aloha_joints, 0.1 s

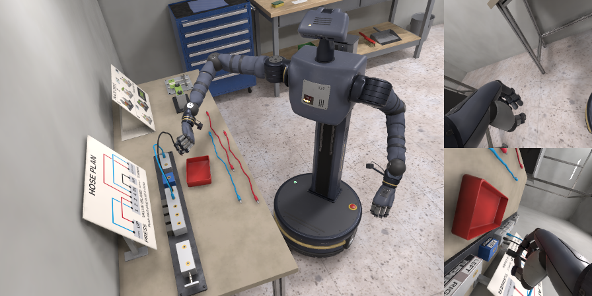R joints 89 84 -106 100 -15 9 23, 603 -424 980, 89 -21 -40, 23 97 0, 0, tips 17 36 106, 19 54 108, 7 45 63, -10 43 56, -22 42 51. L joints -51 5 27 120 44 -41 -31, 201 363 659, 0 0 -100, -100 0 0, 15, tips 15 -32 124, 21 -62 125, 4 -62 126, -12 -63 122, -28 -65 109. Torso joints 671. Base. Camera 1255 518 1936, -53 -53 -66, -61 78 -13
[-0.898, 0.096, 0.473, 2.102, 0.769, -0.719, -0.547, 0.16, 0.015, -0.032, 0.124, 0.021, -0.062, 0.125, 0.004, -0.062, 0.126, -0.012, -0.063, 0.122, -0.028, -0.065, 0.109, 1.551, 1.470, -1.855, 1.750, -0.253, 0.164, 0.405, 0.00, 0.017, 0.036, 0.106, 0.019, 0.054, 0.108, 0.007, 0.045, 0.063, -0.010, 0.043, 0.056, -0.022, 0.042, 0.051, 0.671, 0.000, 0.000, 0.000]

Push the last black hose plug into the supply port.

[-0.897, 0.098, 0.473, 2.099, 0.771, -0.719, -0.547, 0.16, 0.015, -0.031, 0.125, 0.021, -0.062, 0.125, 0.004, -0.062, 0.126, -0.013, -0.063, 0.122, -0.028, -0.065, 0.109, 1.701, 1.387, -2.027, 1.791, -0.145, -0.090, 0.370, 0.01, 0.021, 0.060, 0.089, 0.024, 0.032, 0.091, 0.007, 0.045, 0.063, -0.011, 0.043, 0.056, -0.021, 0.041, 0.051, 0.671, 0.000, 0.000, 0.000]
